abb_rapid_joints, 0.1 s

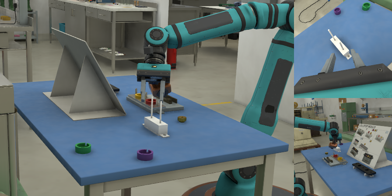R joints 6 -22 126 44 67 94, 485 99 90, 28 61 -74, 91 -42 0, 49. Camera 1091 1527 476, -37 -90 -24, -93 37 3
MoveAbsJ [5.8,-22.0,126.3,43.7,66.5,94.1], vmax, fine, tool0;
g_MoveTo 48.7;

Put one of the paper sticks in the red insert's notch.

MoveAbsJ [5.1,-21.7,127.0,44.8,65.3,93.6], vmax, fine, tool0;
